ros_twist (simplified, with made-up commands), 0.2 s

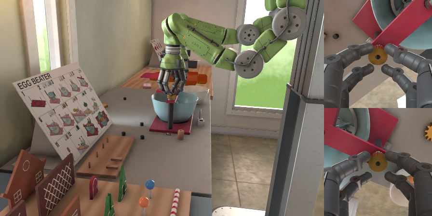R 436 -163 994, 0 0 -100, 47 -89 0, 20, tips 19 -18 146, 18 18 146, -18 18 146, -18 -18 146. L 439 107 991, 0 0 -100, -74 -67 0, 15, tips 18 17 145, 18 -14 145, -18 -13 145, -18 14 145. Base. Camera 319 1184 1269, 14 -94 -31, -99 -15 3

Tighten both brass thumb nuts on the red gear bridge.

right_twist: {linear: {x: 0.001, y: 0.003, z: -0.036}, angular: {x: 0.00, y: 0.00, z: 0.00}}
right_gripper: {position: 0.020}
right_thumb: {thumb_x: 0.000, thumb_y: 0.000, thumb_z: 0.000}
right_index: {index_x: 0.000, index_y: 0.000, index_z: 0.000}
right_middle: {middle_x: 0.000, middle_y: 0.000, middle_z: 0.000}
right_ring: {ring_x: 0.000, ring_y: 0.000, ring_z: 0.000}
left_twist: {linear: {x: -0.001, y: -0.001, z: -0.034}, angular: {x: 0.00, y: 0.00, z: 0.00}}
left_gripper: {position: 0.018}
left_thumb: {thumb_x: 0.000, thumb_y: -0.012, thumb_z: -0.002}
left_index: {index_x: 0.000, index_y: 0.002, index_z: -0.004}
left_middle: {middle_x: 0.000, middle_y: -0.003, middle_z: -0.004}
left_ring: {ring_x: 0.000, ring_y: 0.003, ring_z: -0.004}
cmd_vel: {linear: {x: 0.000, y: 0.000}, angular: {z: 0.00}}
